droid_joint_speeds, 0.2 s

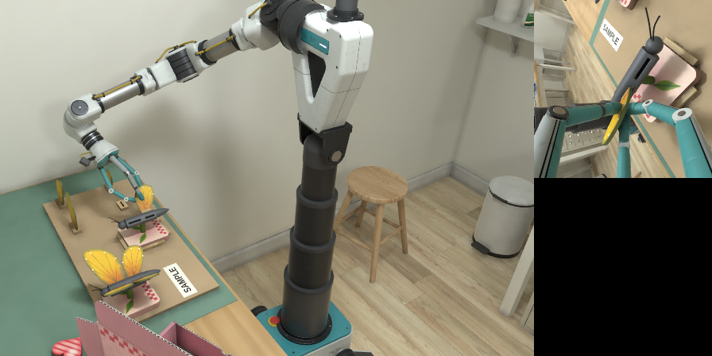R joints 40 48 -47 72 110 -95 90, 455 -259 114, -37 70 -61, 4 -65 -76, 0, tips 0 -7 199, 4 4 199, -4 4 198. Torso joints 528. Base. Camera 762 997 1027, -42 -72 -55, -87 49 4

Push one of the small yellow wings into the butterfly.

[0.00, -0.10, 0.02, -0.22, 0.05, -0.07, -0.14, 0.87, 0.000, 0.000, 0.000, 0.000, 0.000, 0.000, 0.000, 0.000, 0.000, 0.000, 0.000, 0.000, 0.00]
